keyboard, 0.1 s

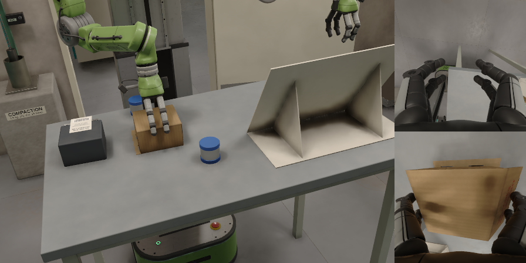R -167 584 1028, 5 98 -18, -24 18 95, 126, tips 18 -86 139, 18 95 133, -18 94 134, -18 -85 140. L 498 495 1443, 0 100 0, 38 0 -92, 57, tips 19 36 146, 18 -36 146, -18 -37 146, -18 37 146. Base. Camera 635, -4 52 86, 100 8 0

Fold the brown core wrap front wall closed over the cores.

R> index 0 -1 1 middle 0 -1 0 L> x1
